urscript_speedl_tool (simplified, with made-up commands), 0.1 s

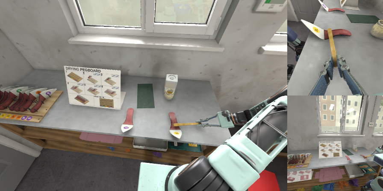R 380 726 383, -76 63 16, -5 -31 95, 13. Base. Head 6 49. Camera 761, 0 75 66, 100 0 0

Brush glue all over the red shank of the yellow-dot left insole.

speedl(in_tool([0.000, 0.000, 0.000, 0.00, 0.00, 0.00]), a=5)
rq_move(238)
set_base([0.000, 0.000, 0.00])
set_head([0.00, 0.00])
